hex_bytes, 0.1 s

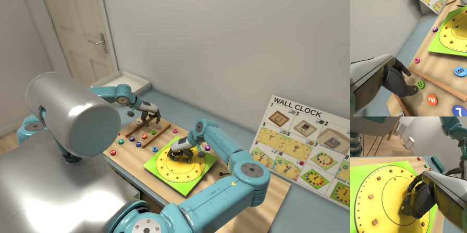R -8 759 642, 2 100 0, -95 2 31, 9, tips 16 29 106, 20 64 108, 7 44 66. L -143 720 853, 0 100 0, -90 0 -43, 21, tips 15 -22 124, 15 -72 126, 6 -44 74. Base. Camera 801, -3 62 78, 100 4 0

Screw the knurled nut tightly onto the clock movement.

7FA7FD8007F98029EFFFF800800800800800800800800800800800800800800800C8A800800800800800800800800800800800800
